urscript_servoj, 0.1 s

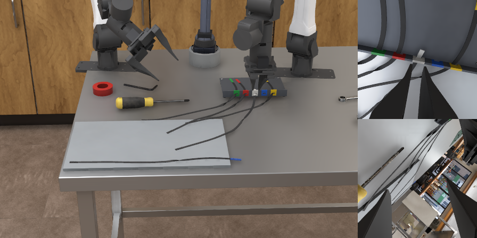R joints 27 -36 159 -1 62 29, 253 -93 81, 46 75 -47, -42 65 63, 75. L joints 32 -1 123 54 93 40, 250 158 33, 7 1 -100, -14 99 0, 15. Camera 1754 105 754, -87 -9 -48, -10 99 -1
servoj([0.4652, -0.6211, 2.7682, -0.0113, 1.0854, 0.5118]) # right
rq_move(0) # right
servoj([0.5552, -0.0147, 2.1516, 0.9454, 1.6161, 0.6976]) # left
rq_move(205) # left

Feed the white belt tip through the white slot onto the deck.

servoj([0.6138, -0.1125, 2.2213, 0.9235, 1.6572, 0.7399]) # left
rq_move(177) # left
